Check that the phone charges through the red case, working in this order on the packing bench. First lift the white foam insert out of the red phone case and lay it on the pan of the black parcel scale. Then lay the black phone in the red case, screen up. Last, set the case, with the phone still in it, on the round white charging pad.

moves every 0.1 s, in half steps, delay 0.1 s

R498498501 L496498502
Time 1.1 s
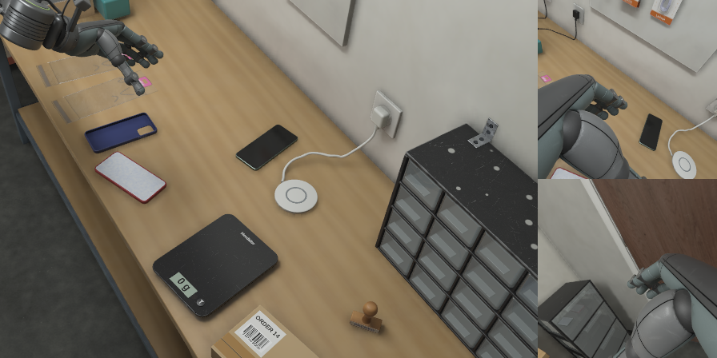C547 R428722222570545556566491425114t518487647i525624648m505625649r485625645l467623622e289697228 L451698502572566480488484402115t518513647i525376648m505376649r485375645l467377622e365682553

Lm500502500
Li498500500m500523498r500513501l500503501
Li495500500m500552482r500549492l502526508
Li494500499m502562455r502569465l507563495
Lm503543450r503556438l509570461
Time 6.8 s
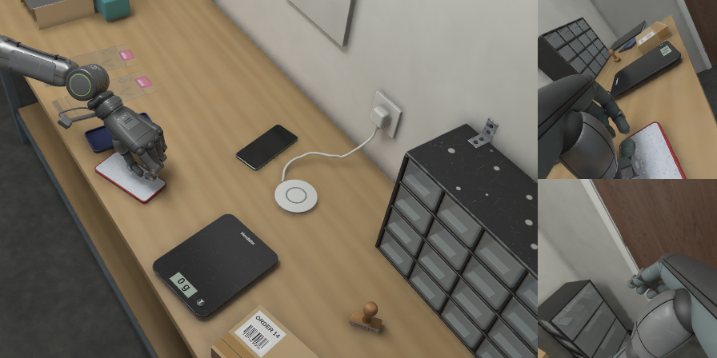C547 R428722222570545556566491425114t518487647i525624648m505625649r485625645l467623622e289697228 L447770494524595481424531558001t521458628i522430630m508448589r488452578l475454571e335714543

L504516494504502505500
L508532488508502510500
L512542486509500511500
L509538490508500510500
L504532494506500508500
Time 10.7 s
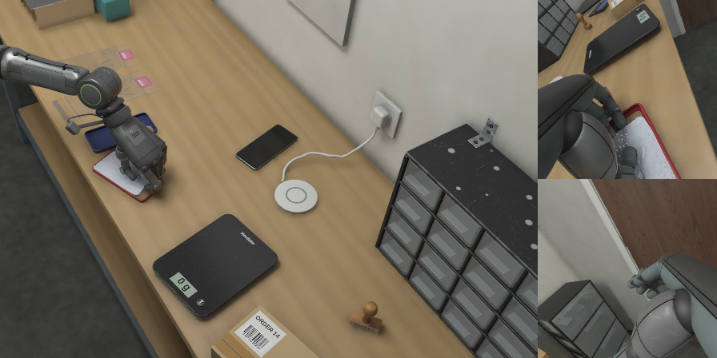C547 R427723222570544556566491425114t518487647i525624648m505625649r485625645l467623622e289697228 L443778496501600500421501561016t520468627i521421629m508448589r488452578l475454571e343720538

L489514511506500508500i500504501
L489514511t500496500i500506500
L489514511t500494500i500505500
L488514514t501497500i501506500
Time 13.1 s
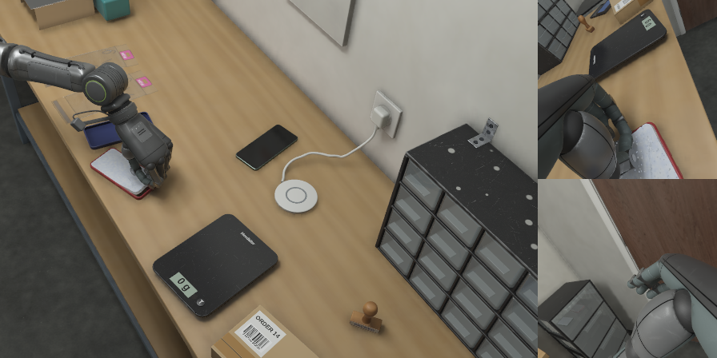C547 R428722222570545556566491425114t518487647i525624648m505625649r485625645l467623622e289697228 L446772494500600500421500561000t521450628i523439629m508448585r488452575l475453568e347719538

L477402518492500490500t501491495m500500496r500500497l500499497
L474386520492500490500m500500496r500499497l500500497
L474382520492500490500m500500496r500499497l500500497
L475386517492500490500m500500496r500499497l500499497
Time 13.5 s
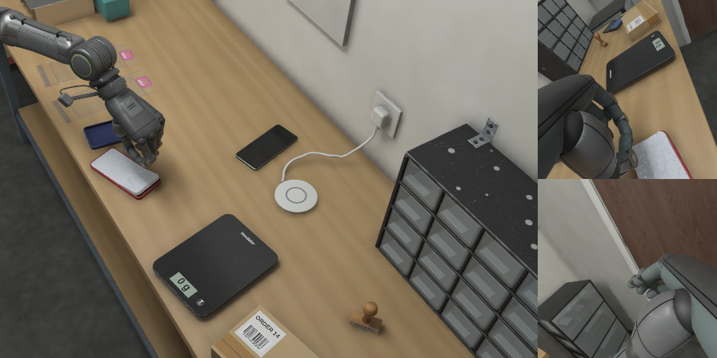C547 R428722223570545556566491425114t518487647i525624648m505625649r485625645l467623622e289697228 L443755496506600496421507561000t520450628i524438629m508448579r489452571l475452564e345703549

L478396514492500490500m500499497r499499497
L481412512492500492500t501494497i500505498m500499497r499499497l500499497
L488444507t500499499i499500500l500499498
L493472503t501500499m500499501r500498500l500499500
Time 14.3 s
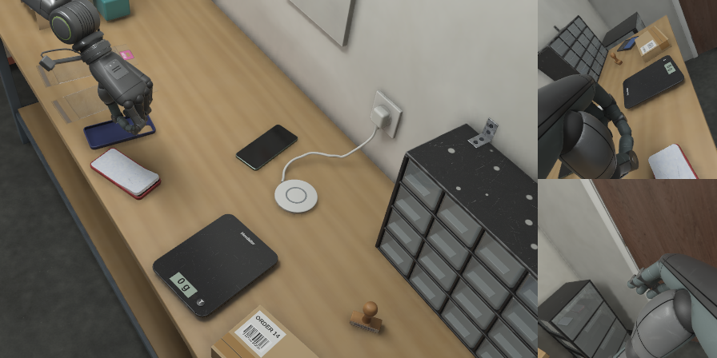C547 R428722223570545556566491425114t518487647i525624648m505625649r485625645l467623622e289697228 L440737498511599492422514561000t520452628i523437629m508447578r488450570l474451564e344665561

L498498501m500500502l501501501
L500506500r500500501
L505528496497500499500t500501499i499499500m500500503r500500502l501500502
L508554492497500497500t500504500i499496501m500501506r500501505l501502503
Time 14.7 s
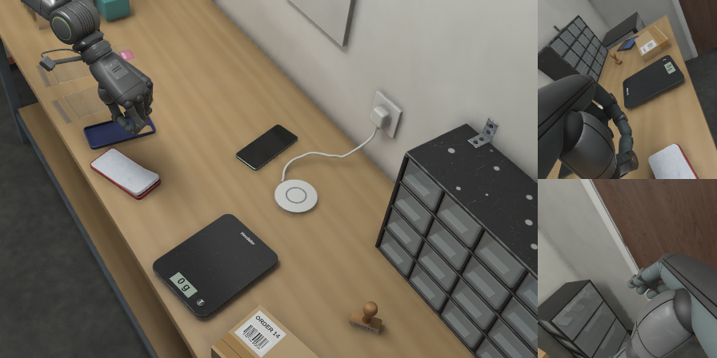C547 R428722222570545556566491425114t518487647i525624648m505625649r485625645l467623622e289697228 L440737498511599492422514561000t520452628i523437629m508448581r488451572l475452565e344666561

L512580488495502493500t500505500i499495500m500500507r500501506l501502504
L516598487494502492500i499496500m500501504r500501504
L515610485494502492500m500500502r500500502l500500502
L515614485495500493500
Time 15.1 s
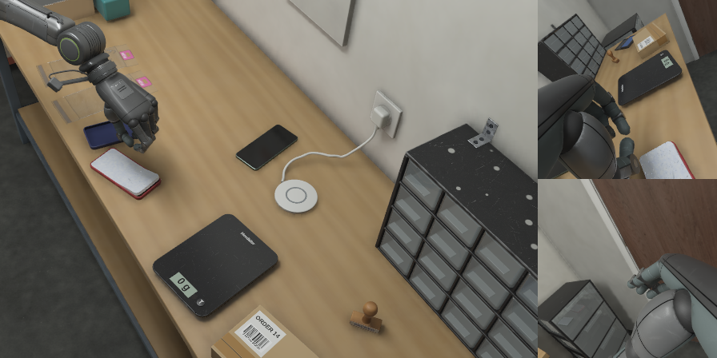C547 R428722223570545556566491425114t518487647i525624648m505625649r485625645l467623622e289697228 L443751496514598488423518561000t520456628i522432630m508449588r488452578l475454569e341688556

L512602486496500495500l500499501
L507586491498500494500t501500500l500499501
L502564495
L501546497t500499500
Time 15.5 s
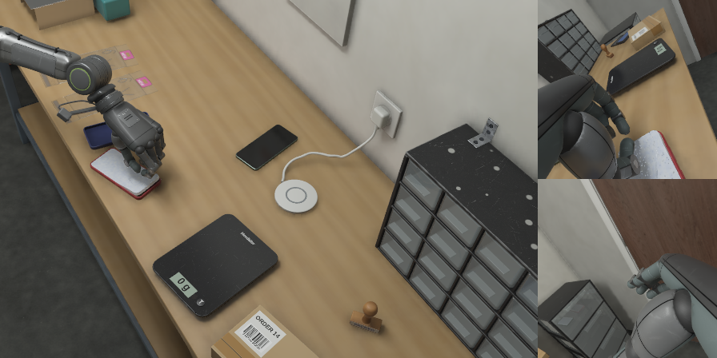C547 R428722222570545556566491425114t518487647i525624648m505625649r485625645l467623622e289697228 L445768494517598486423522560000t520457628i522431630m508448588r488452578l475454571e338711546

L500526500
L498512501
hold
hold
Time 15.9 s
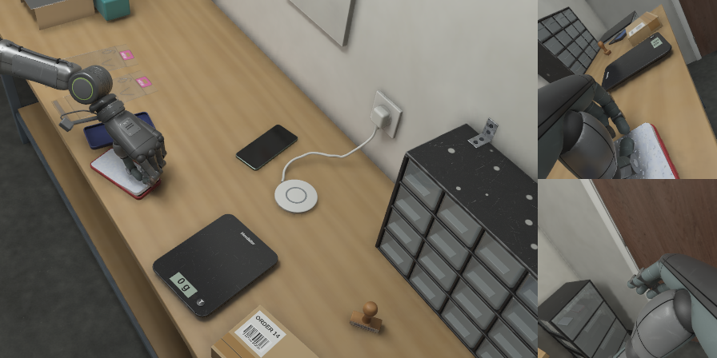C547 R428722222570545556566491425114t518487647i525624648m505625649r485625645l467623622e289697228 L445773494518597486424523560000t520456627i522431630m508448588r488452578l475453571e337716542

hold
L503504503497500497500
L506512504493500494500
L506518504492500492500
L503520503494500492500
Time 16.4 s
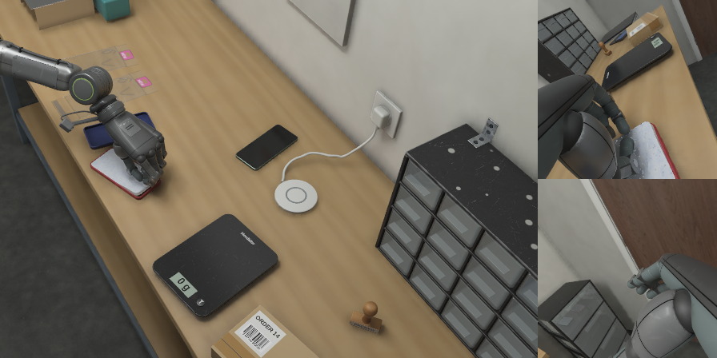C547 R428722222570545556566491425114t518487647i525624648m505625649r485625645l467623622e289697228 L446774494519597485424524560000t520456627i522431630m508448588r488452578l475453571e337717541

L499518503
L498516501
L498512501t501498499i501502499m500500499r500500499l500500499
L498512501t501497499i501504498m500500496r500500496l501500497
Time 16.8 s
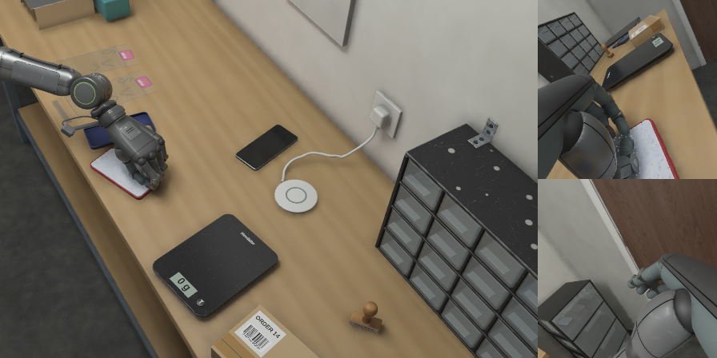C547 R428722222570545556566491425114t518487647i525624648m505625649r485625645l467623622e289697228 L446777494522596482425528560000t520455627i522431630m508448588r488452578l475453571e336719539

Li501504498
Li500503499m500500496r500500496l501499497
Li500501500m500500496r500500497l500500497
Lt499505503i499497502m499500503r500500502l500500502
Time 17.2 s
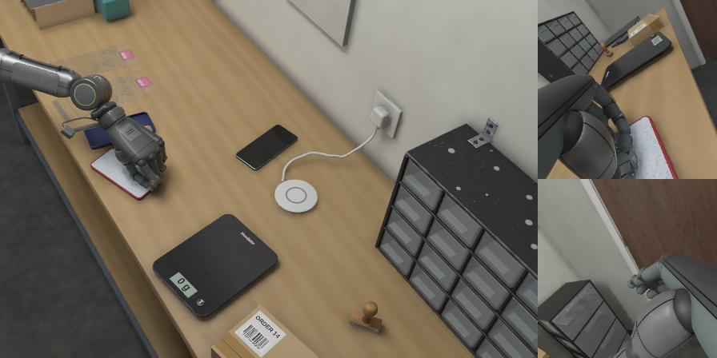C547 R427723222570545556566491425114t518487647i525624648m505625649r485625645l467623622e289697228 L446777494522596483425528560000t521451625i523435628m508448584r489452574l475453567e336720539

Lt499506504m500501504r500500506l500502503
Lt500507504m500501504r499499504l500501503
L499506503m500500503r500500502l500500502
L496508502503500507500t500509503i499497500r500500501
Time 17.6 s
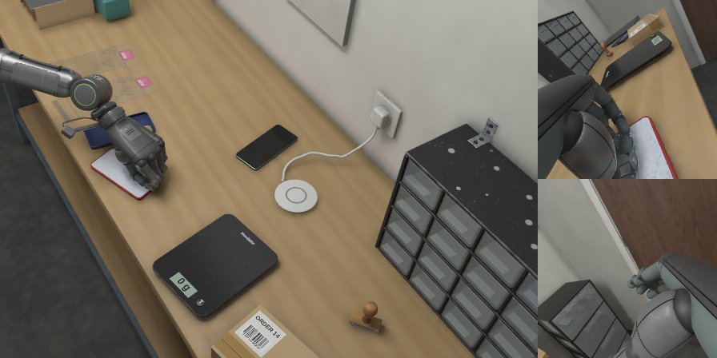C547 R427723222570545556566491425114t518487647i525624648m505625649r485625645l467623622e289697228 L446777494522596483425528560000t520453627i522433630m508449586r488452578l475454569e336720539

L494510502511500517500t500507503i500499500m500499501
L494512502515500520500t500511503i499496500
L493512505513498514500t500509503i499497501
L492510508508498510500t500512503i499493502
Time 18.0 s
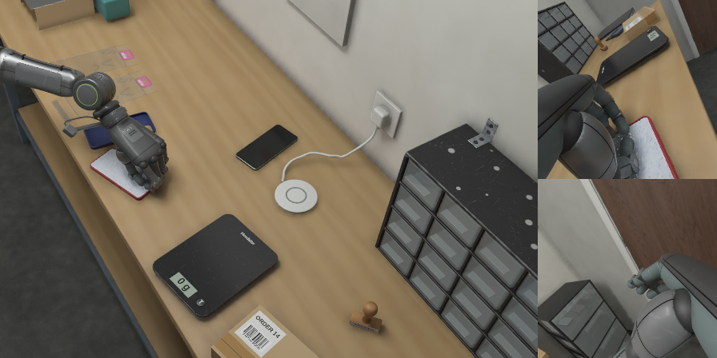C547 R427723222570545556566491425114t518487647i525624648m505625649r485625645l467623622e289697228 L446778494515598488423520561000t521456627i522432628m508449588r488452579l475454571e339720538

L490512508505500507500
L491512510505500507500t500514503i498490503
L491512510t500514503i498489503
L491512510t501516502i498486502
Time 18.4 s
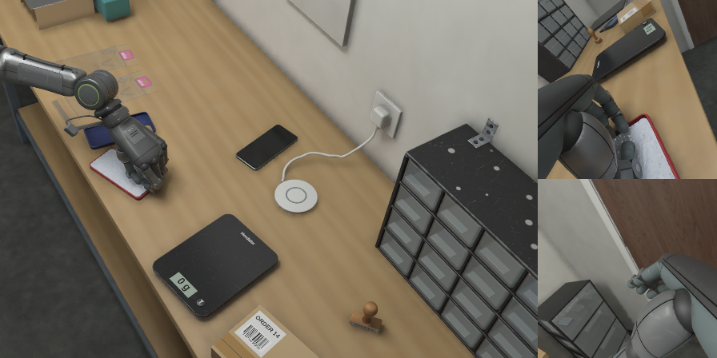C547 R427723222570544556566491425114t518487647i525624648m505625649r485625645l467623622e289697228 L445778495511599492422513562006t520462627i522429628m508449588r488452579l475454571e340720539

L491512510502500504500t501515503i498486503
L491512510t500518502i497482502
L491512510501498502500t500518502i497482502
L493512509500498500500t500520502i497479502
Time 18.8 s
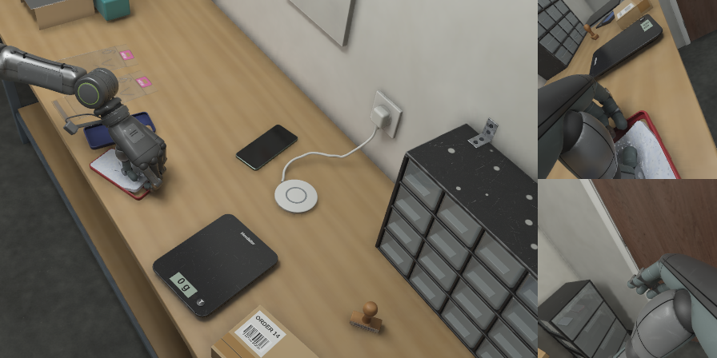C547 R427723222570544556566491425114t518487647i525624648m505625649r485625645l467623622e289697228 L444778496508600494422510562017t520470627i521422628m508449588r488452579l475454571e341719539

L494512507i497481502
L495512504497500499500t501515501i497481502
hold
hold
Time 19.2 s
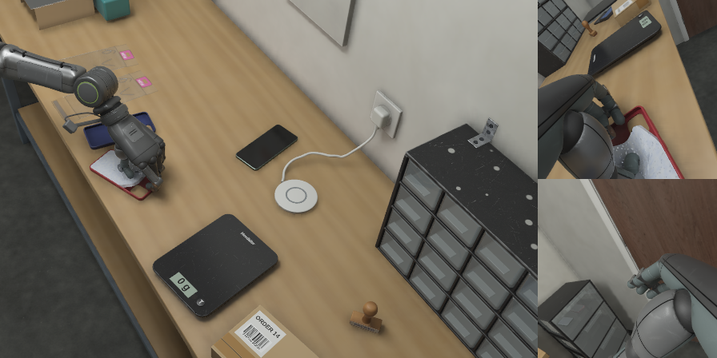C547 R427723222570544556566491425114t518487647i525624648m505625649r485625645l467623622e289697228 L443778497506600496422507562028t520476628i520414628m508449588r488452579l475454571e340719540

Lt502512500i498486502
Lt502510500
Lt503508500i498487503
L499512503497498497500
Li498489503
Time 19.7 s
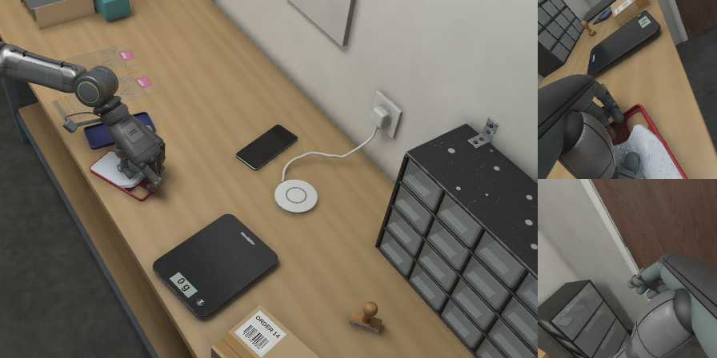C547 R427723222570544556566491425114t518487647i525624648m505625649r485625645l467623622e289697228 L443778497506600496422507562028t522475627i519411629m508449588r488452579l475454571e341719540

L497512503i498491503
hold
Li499493502
hold
Li499494502
L497512503i499495502
Li499495502
Li499496502
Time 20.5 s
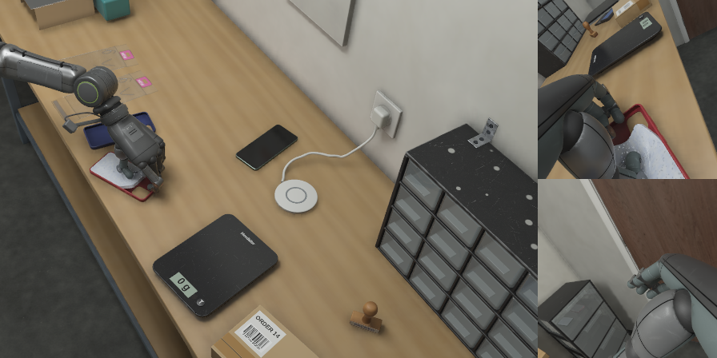C547 R427723222570544556566491425114t518487647i525624648m505625649r485625645l467623622e289697228 L443778496507600495422508562029t523476627i519411630m508449588r488452579l475454571e340718540

Li499496502
Li499497502
hold
Li499497501
Li499498501
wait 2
L492512508t498506501i500501500
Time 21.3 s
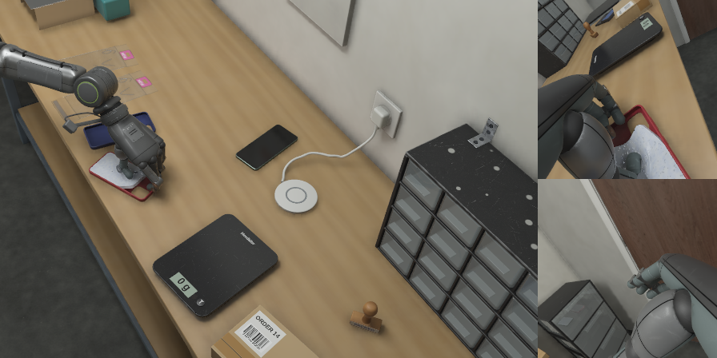C547 R427723222570544556566491425114t518487647i525624648m505625649r485625645l467623622e289697228 L443777496507600494422509562029t523477627i519413630m508449588r488452579l475454571e340718540

L490512508501500502500t497498501i500505500
L489512509502500504500t498496501i501505500
L489512509503500503500t499494501i501505500
L489512511504500505500t500494501i501505499
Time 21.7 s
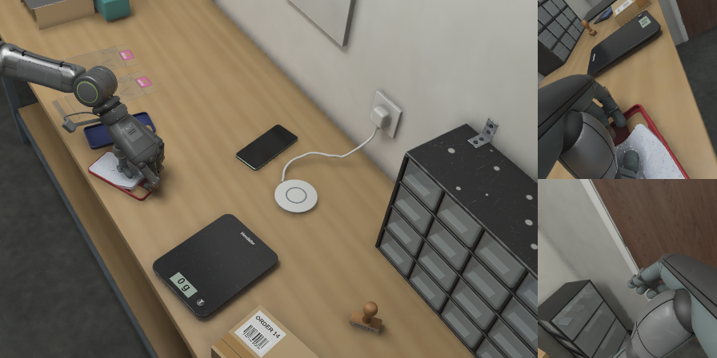C547 R427723222570545556566491425114t518487647i525624648m505625649r485625645l467623622e289697228 L442778497505600495422507562022t521473627i520418630m508449588r488452579l475454571e340718540

L491512510504500505500t500497501i501505499
L491512510506500508500t500496502i500505500
L491514510507500510500t499498501i500504500
L490512508508500510500i500504501
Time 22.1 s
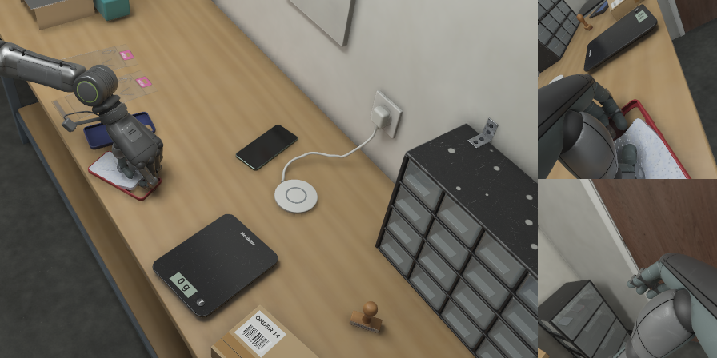C547 R427723222570545556566491425114t518487647i525624648m505625649r485625645l467623622e289697228 L440779498502600499421502562011t521465626i521424629m508449588r488452579l475454571e340718540

L490510508508500508500t500499502i501505500
L490510508505500507500t500499502
L490510508502500506500t500498502
L492510508502500504500t500498502
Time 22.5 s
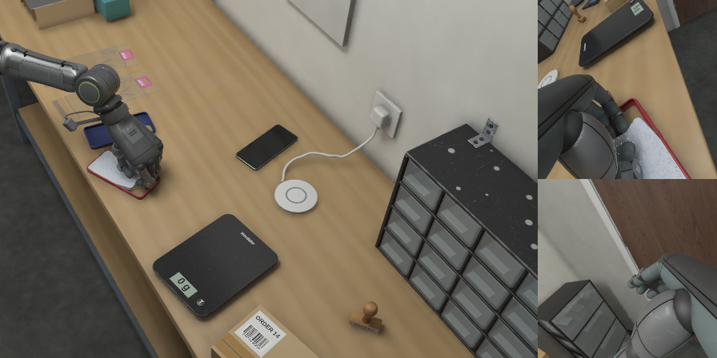C547 R428723222570545556566491425114t518487647i525624648m505625649r485625645l467623622e289697228 L439779499497600503422496562005t521462626i522430628m508449588r488452579l475454571e342718540

Lt500498501
Lt501501500i500501500
Lt501495498i501507497m500500497r500500497l500499498
Lt502490496i502511495m500500496r500500496l501500497
Lt501492498i501509497m500500496l501499497
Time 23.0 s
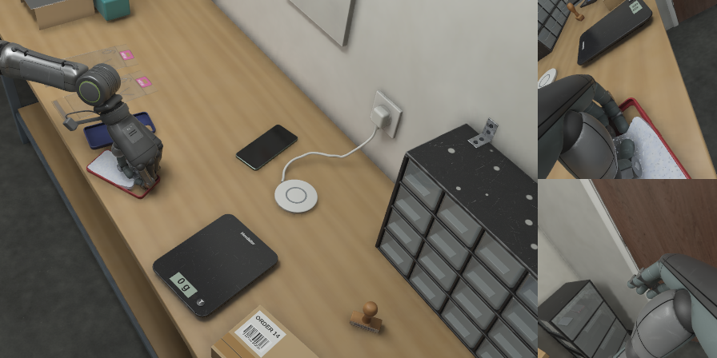C547 R428723222570545556566491425114t518487647i525624648m505625649r485625645l467623622e289697228 L439779500496600503422495562000t521458625i522432627m508449587r488452578l474453570e342718540

Lt500496500i500505499m500500496r500500497l501499497
Lt500499502i500502501m500500496r500500497l501499497
Lt500498501m500500496r500500497l500499497
L497504503t500497501i500503500m500500496r500499497l500500497
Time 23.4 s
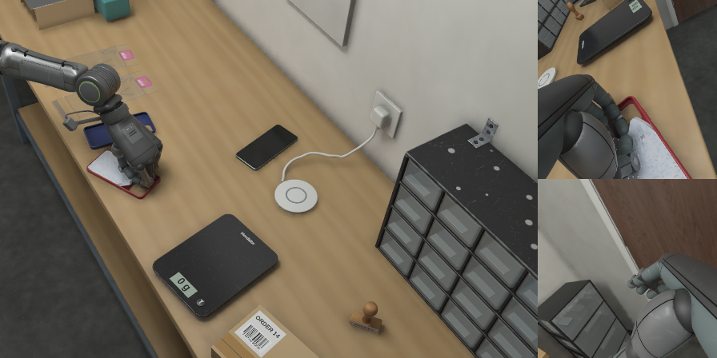C547 R427722222570545556566491425114t518487647i525624648m505625649r485625645l467623622e289697228 L439779500496600503422495562000t521454624i523437627m508448581r489452573l475452566e342718540

L495504504t501494499i501506498m500500496r500499497l500500497
Lt501493498i501507497m500499497r499499497l500499497
L495504504m500499498r499499497
Lt501493498m500498498
